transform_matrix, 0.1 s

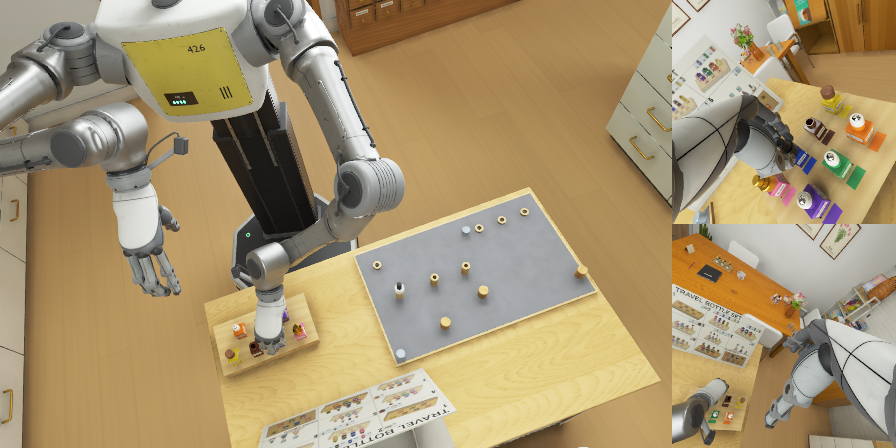R 562 11 548, 0 0 -100, 100 0 0, 104, tips 9 -10 133, 25 112 135, 7 113 135, -11 113 131. L 572 74 89, 1 1 -100, -99 15 -1, 17, tips 16 -33 134, 26 -67 136, 7 -65 135, -11 -43 66. Base. Camera 951 365 1253, -51 -9 -86, 5 99 -13
right matrix: 0.000 1.000 -0.001 0.562 1.000 0.000 -0.001 0.011 -0.001 -0.001 -1.000 0.548; gripper: 0.104; thumb: 0.009 -0.010 0.133; index: 0.025 0.112 0.135; middle: 0.007 0.113 0.135; ring: -0.011 0.113 0.131
left matrix: -0.151 -0.989 0.007 0.572 -0.989 0.151 0.006 0.074 -0.007 -0.006 -1.000 0.089; gripper: 0.017; thumb: 0.016 -0.033 0.134; index: 0.026 -0.067 0.136; middle: 0.007 -0.065 0.135; ring: -0.011 -0.043 0.066
base: 0.000 0.000 0.000

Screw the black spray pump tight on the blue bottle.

right matrix: 0.000 1.000 -0.002 0.562 1.000 0.000 -0.002 0.011 -0.002 -0.002 -1.000 0.548
left matrix: -0.618 -0.786 0.000 0.571 -0.786 0.618 -0.004 0.074 0.003 -0.003 -1.000 0.089; gripper: 0.002; thumb: 0.017 -0.049 0.129; index: 0.024 -0.057 0.132; middle: 0.007 -0.058 0.132; ring: -0.011 -0.044 0.063
